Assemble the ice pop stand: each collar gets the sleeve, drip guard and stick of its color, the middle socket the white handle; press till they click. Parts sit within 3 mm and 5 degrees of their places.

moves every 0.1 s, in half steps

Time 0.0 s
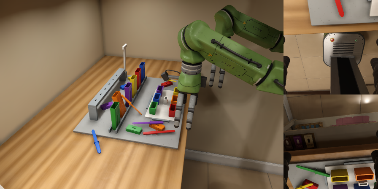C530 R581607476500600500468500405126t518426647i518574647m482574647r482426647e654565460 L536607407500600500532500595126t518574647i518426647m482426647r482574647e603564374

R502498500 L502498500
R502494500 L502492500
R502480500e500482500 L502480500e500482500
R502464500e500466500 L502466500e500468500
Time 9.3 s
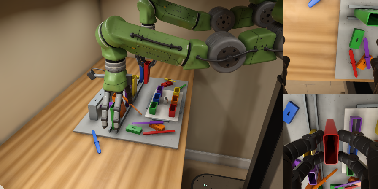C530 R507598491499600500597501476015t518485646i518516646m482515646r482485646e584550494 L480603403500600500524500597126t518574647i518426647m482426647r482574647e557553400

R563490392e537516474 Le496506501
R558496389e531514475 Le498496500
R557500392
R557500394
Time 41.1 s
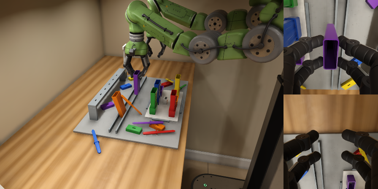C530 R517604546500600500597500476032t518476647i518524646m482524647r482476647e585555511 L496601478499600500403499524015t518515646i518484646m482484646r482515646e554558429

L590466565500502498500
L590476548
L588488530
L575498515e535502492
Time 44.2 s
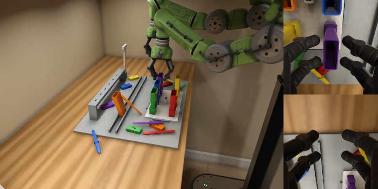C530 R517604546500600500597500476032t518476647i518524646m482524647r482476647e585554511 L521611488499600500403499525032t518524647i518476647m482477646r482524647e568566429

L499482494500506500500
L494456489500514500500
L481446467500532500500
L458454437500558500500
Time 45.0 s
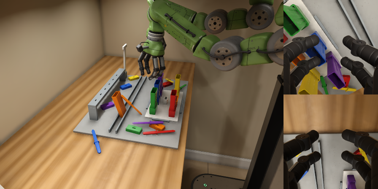C530 R517604546500600500597500476032t518476647i518524646m482524647r482476647e585554511 L506601469483599498440492580033t518524647i518476647m482476646r482524647e571561419

L458504437471562553500
L452512441465560555500
L448524448462556551500
L443534455459548548500
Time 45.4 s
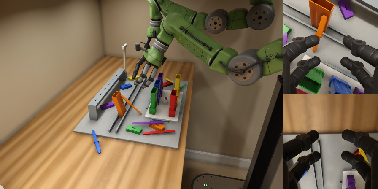C530 R517604546500600500597500476032t518476647i518524646m482524647r482476647e585554511 L495603456446584491484500599033t518524647i518476647m482476646r482524647e582569409

L445538465466536540500
L454534477477524527500
L472524485487514515500
L490510494
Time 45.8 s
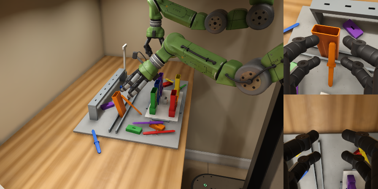C530 R517604546500600500597500476032t518476647i518524646m482524647r482476647e585554511 L484610450428569489502517598033t518524647i518476647m482476646r482524647e586573405

hold
L502500500500500502500
hold
hold
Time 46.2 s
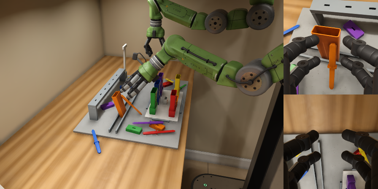C530 R517604546500600500597500476032t518476647i518524646m482524647r482476647e585554511 L484610450427568489502518598033t518524647i518476647m482476646r482524647e586574404

Lt500503501i500497501m500497501r500503501
Lt500515504i500486504m500485504r500515504
L502498500t500531504i500468504m500468504r500532504
Lt500538501i500458500m500458500r500542500
Lt500532497i500464496m500464496r500536496
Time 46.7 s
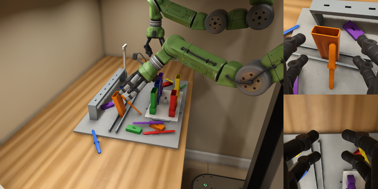C530 R517604546500600500597500476032t518476647i518524646m482524647r482476647e585554511 L484610450427568489502518598090t518553651i518447651m482447651r482553651e586574404

Lt500521495
Lt500510497
hold
hold
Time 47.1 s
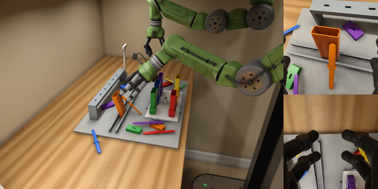C530 R517604546500600500597500476032t518476647i518524646m482524647r482476647e585554511 L484610450427568489502518598126t518574647i518426647m482426647r482574647e586574404

hold
L502518498t500491500i500505500m500505500r500495500
L502534498t500488500i500511500m500511500r500489500
L502526498t500489500i500511500m500512500r500489500
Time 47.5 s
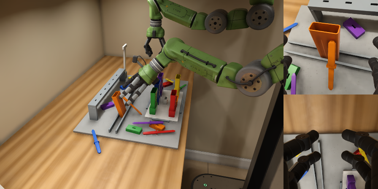C530 R517604546500600500597500476032t518476647i518524646m482524647r482476647e585554511 L484614450427568489502518598118t518566647i518432647m482432647r482568647e586575404

Lt500492499i500510499m500511499r500489499
Lt500494500i500510500m500511500r500489500
Lt500495500i500511500m500511500r500489500
Lt500495500i500512500m500512500r500488500
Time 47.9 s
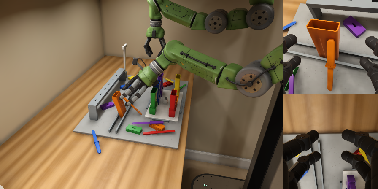C530 R517604546500600500597500476032t518476647i518524646m482524647r482476647e585554511 L484615450427568489502518598096t518557647i518445647m482446647r482554647e586575404

Lt500494500i500511500m500512498r500489499
L502498500t500493500i500511495m500512493r500489494
Lt500492500i500512490m500513487r500488488
Lt500491498i500512484m500512486r500487485
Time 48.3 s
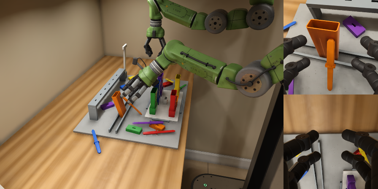C530 R517604546500600500597500476032t518476647i518524646m482524647r482476647e585554511 L484615450427568489502518598072t518549647i518460642m482462640r482539641e586575404

Lt500491494i500511488m500510490r500489489
Lt500491491i500510493m500510496r500490495
Lt500491488i500510498m500510499r500490499
Lt500489489i500505500m500505500r500495500
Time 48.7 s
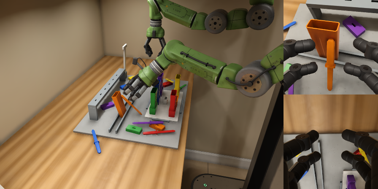C530 R517604546500600500597500476032t518476647i518524646m482524647r482476647e585554511 L484615450427568489502518598047t518536638i518474631m482475631r482526631e586575404

Lt500490493i500505500m500505500r500495500
Lt500492497i500504500r500497500
Lt500493499
Lt500494500
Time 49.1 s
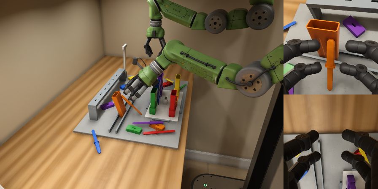C530 R517604546500600500597500476032t518476647i518524646m482524647r482476647e585554511 L484615450427568489502518598030t518525631i518479631m482480631r482521631e586575404

hold
Lt500500499i500502499m500502499r500497499
Lt500498498i500507497m500507497r500493497
L499504496502502500500t500500499i500501499m500501499r500498499
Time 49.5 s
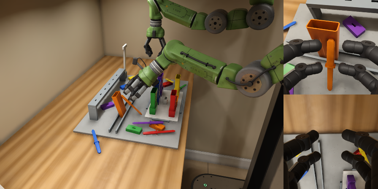C530 R517604546500600500597500476032t518476647i518524646m482524647r482476647e585554511 L484615450427568489502518598024t518522630i518482630m482482630r482518630e586575404

L494516493508506498500t500498501i500498501m500498501r500502501
L490522494510506498500
L491522496
L493516497
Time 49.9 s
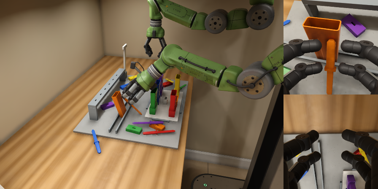C530 R517604546500600500597500476032t518476647i518524646m482524647r482476647e585554511 L482619449428569495505513599024t518520631i518480630m482481631r482519631e587576403

hold
hold
hold
Lt500495500i500505500m500505500r500495500
hold
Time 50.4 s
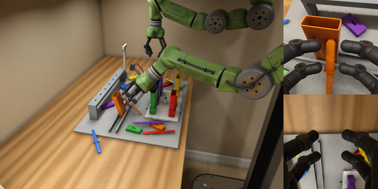C530 R517604546500600500597500476032t518476647i518524646m482524647r482476647e585554511 L481620449428569495505513599022t518519631i518481631m482481631r482519631e586576404

Lt500495500i500505500m500505500r500495500
Lt500497500i500505500m500505500r500495500
Lt500497500i500505500m500505500r500495500
Lt500497500i500505500m500505500r500495500
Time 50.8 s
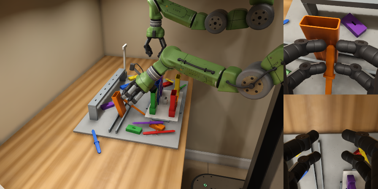C530 R517604546500600500597500476032t518476647i518524646m482524647r482476647e585554511 L481620449428569495505513599010t518513631i518487631m482487631r482513631e586576404

Lt500497500i500505500m500505500r500495500
Lt500496500i500505500m500501499r500500499
Lt500496500i500505500r500500499
Lt500496500i500505500
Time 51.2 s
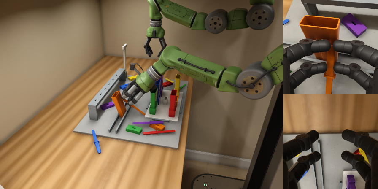C530 R517604546500600500597500476032t518476647i518524646m482524647r482476647e585554511 L481620449428569495505513599000t518509631i518493631m482488631r482512631e586576404

Lt500496500
Lt500500499i500501499m500502499r500498499
L510494488501500496500t500499498i500503497m500504498r500496498
L524484468501500487500
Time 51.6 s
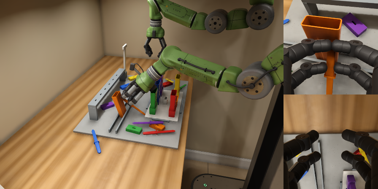C530 R517604546500600500597500476032t518476647i518524646m482524647r482476647e585554511 L482619449429570495506513599000t518508631i518494631m482488631r482512631e587576403

L536486439506496470500t500498499i500503498m500505498r500495498
L541496414509490449500i500503499
L530512400510486432500
L506530394512486422500
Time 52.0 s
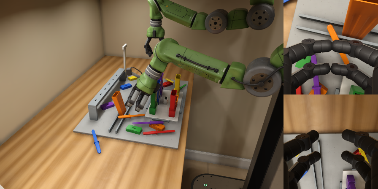C530 R517604546500600500597500476032t518476647i518524646m482524647r482476647e585554511 L490620432457590496503506600000t518508630i518495630m482492629r482508629e587571402

L487538392512484424500
L479538392508482435500
Re500502500 L482538396505484456500e405468486
L486538399500486482500t500498499
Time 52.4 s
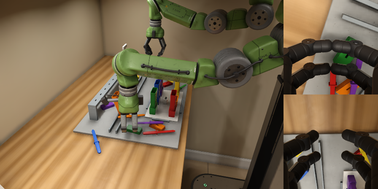C530 R517604546500600500597500476032t518476647i518524646m482524647r482476647e585555511 L487629409502600501492499600000t518508630i518495630m482493629r482508629e563564402

L492536408497488497500
L496530423498492500500
L497524447
L497522478498498502500
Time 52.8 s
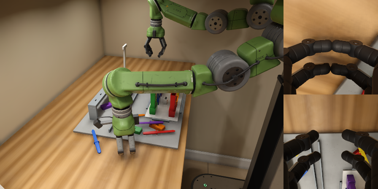C530 R517604546500600500597500476032t518476647i518524646m482524647r482476647e585555511 L486636393505600501486499599000t518508630i518495630m482493629r482508629e560565397

L497520497
L500514500
L502506500
hold
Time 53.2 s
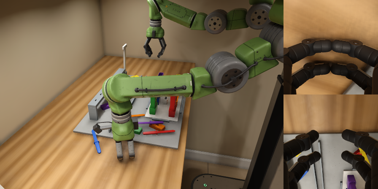C530 R517604546500600500597500476032t518476647i518524646m482524647r482476647e585555511 L485639392504600501486500599000t518507630i518495630m482493629r482508629e559566397

Lt500497498i500505497m500503499r500497499
Lt500494496i500510494m500507496r500493496
Lt500491495i500514492m500510494r500490494
Lt500491495i500513492m500510494r500490494
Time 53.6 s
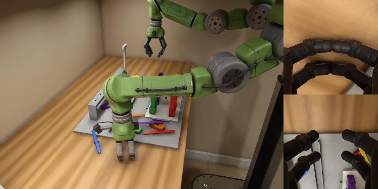C530 R517604546500600500597500476032t518476647i518524646m482524647r482476647e585555511 L485639392504600501486500599000t518507630i518496630m482494628r482506628e560566397

hold
L502500502i500513492
hold
Lt500494496i500510494m500507496r500493496
Lt500492495i500513492m500510495r500490495
